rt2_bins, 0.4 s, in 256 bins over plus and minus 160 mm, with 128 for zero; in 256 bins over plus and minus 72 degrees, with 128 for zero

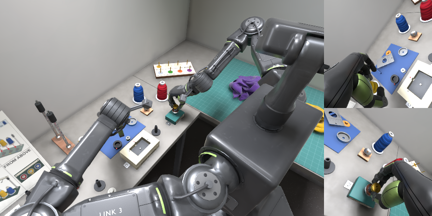R 412 -125 85, 0 -1 -100, 99 10 -1, 15, tips 15 31 124, 25 62 126, 5 61 125, -10 43 56, -22 42 51. L 418 195 190, 1 1 -100, -95 30 0, 25, tips 17 -20 106, 17 -75 107, 6 -44 74, -10 -40 66, -21 -39 60. Base. Camera -17 401 782, 49 -49 -73, -69 -72 2

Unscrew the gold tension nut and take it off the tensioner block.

0 128 128 128 128 128 158 249 126 111 134 131 140 132 128 136 131 128 128 128 128 128 128 128 128 128 128 128 128 190 128 128 128 128 128 128 128 128 128 128 128 128 128 128 128 128 128 128
